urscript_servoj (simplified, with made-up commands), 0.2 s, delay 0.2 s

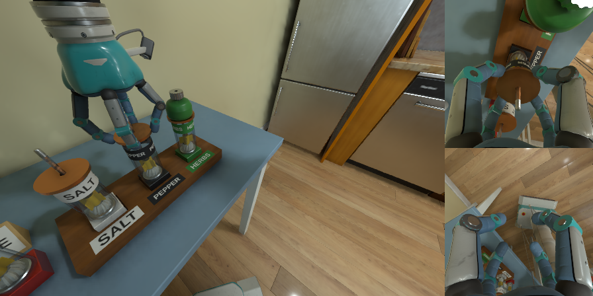R joints 77 110 -70 131 -71 85 76, 296 -413 1124, -1 0 -100, -80 59 1, 49, tips 0 -31 123, 32 0 123, 0 32 123, -32 0 123. L joints 90 38 -91 107 -90 72 10, 390 83 980, 0 0 -100, 23 -97 0, 51, tips 0 31 122, 32 0 122, 0 -33 122, -32 0 122. Torso joints 526. Base. Head -13 42. Camera 158 -18 1127, 73 -16 -67, -22 -98 0
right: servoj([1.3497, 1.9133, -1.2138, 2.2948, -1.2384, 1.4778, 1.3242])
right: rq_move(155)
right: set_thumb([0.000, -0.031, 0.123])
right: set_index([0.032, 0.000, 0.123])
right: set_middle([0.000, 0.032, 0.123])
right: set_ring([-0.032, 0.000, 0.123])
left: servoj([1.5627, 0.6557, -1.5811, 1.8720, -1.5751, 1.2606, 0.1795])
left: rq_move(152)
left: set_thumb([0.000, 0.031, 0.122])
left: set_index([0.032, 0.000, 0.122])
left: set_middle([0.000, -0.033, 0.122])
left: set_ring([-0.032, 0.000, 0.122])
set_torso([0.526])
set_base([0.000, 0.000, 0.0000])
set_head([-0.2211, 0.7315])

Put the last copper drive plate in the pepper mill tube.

right: servoj([1.3518, 1.9136, -1.2121, 2.2942, -1.2361, 1.4807, 1.3243])
right: rq_move(154)
left: servoj([1.5638, 0.6464, -1.6105, 1.8677, -1.5853, 1.2322, 0.1859])
left: rq_move(181)
left: set_thumb([0.000, 0.023, 0.119])
left: set_index([0.018, 0.002, 0.118])
left: set_middle([0.000, -0.019, 0.119])
left: set_ring([-0.018, 0.002, 0.118])
set_torso([0.525])
set_base([0.000, 0.000, 0.0004])
set_head([-0.2217, 0.7288])
